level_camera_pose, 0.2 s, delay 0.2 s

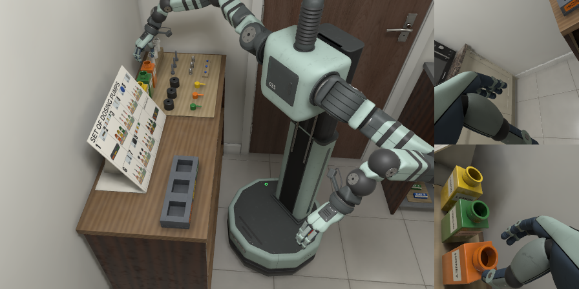R -326 907 1402, 0 100 0, -81 0 -58, 51, tips 13 7 104, 20 71 105, 5 72 105, -8 34 56. L 265 874 492, -1 100 -1, 87 1 50, 81, tips 13 10 103, 18 -89 104, 3 -89 105, -11 -90 102. Base. Camera 1067, 0 73 69, 100 0 0
R418727600500600500419500442051t500500500i500500500m500500500r500500500 L566719373499600499587501550081t500500500i500500500m500500500r500500500 B500500500

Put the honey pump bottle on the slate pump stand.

R418734600500600500419500442052r500500499
